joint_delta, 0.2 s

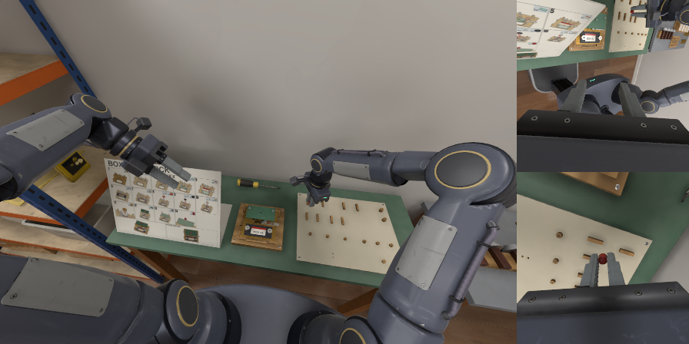R joints 1 43 18 96 -40 55 -74, 491 -129 958, 0 0 -100, 92 39 0, 13. L joints 27 -2 6 99 20 93 -22, 334 259 1209, -2 -66 -75, 0 -75 66, 50. Torso joints 577. Base. Camera 51 12 1590, 66 10 -74, 14 -99 0

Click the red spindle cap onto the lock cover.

R436522502505499499632494
